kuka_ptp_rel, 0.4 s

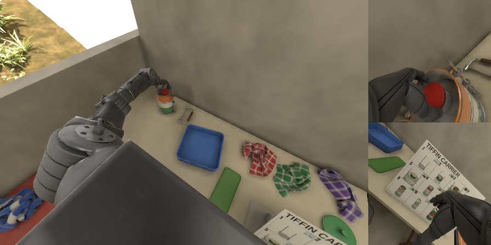R joints 27 118 -133 133 -88 -46 150, 59 -400 988, 0 0 -100, 100 0 0, 81, tips 13 -10 103, 18 89 104, 3 90 105, -11 90 102, -24 88 86. L joints 37 51 -26 50 68 -48 -24, 579 535 968, 0 3 -100, -100 2 0, 56, tips 13 -6 105, 20 -74 105, 5 -74 105, -8 -36 47, -18 -35 43. Torso joints 883. Base. Head 35 55. Camera 110 41 1543, 47 33 -82, 57 -82 0

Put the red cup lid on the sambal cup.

R: PTP_REL {A1 -0.01, A2 0.03, A3 0.03, A4 0.07, A5 0.06, A6 0.03, A7 -0.08}
L: PTP_REL {A1 -0.02, A2 -0.13, A3 0.04, A4 -0.24, A5 0.04, A6 0.12, A7 -0.21}
L: GRIP(40.8)
